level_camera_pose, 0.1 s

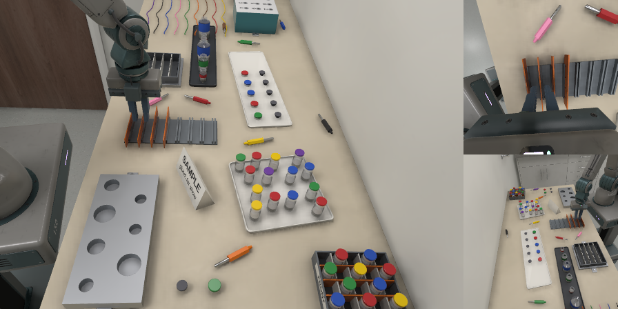R -184 535 629, 0 100 1, 100 0 4, 16. Camera 587, 5 72 69, 100 -7 0
R454634407500600501600500504016

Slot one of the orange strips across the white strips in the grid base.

R454638407500600501600500504016
